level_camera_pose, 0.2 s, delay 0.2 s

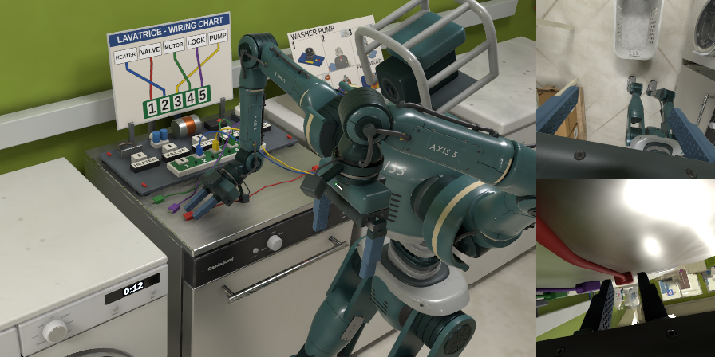R -118 1063 1525, -67 50 -54, 62 0 -78, 30. L 155 604 806, 0 100 0, -49 0 87, 110. Base. Camera 1081, 4 53 85, 100 -8 0
R471766631433550446562500422030 L539651451500600500451500587110 B500500500

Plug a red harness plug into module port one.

R470766631433550446562500422030
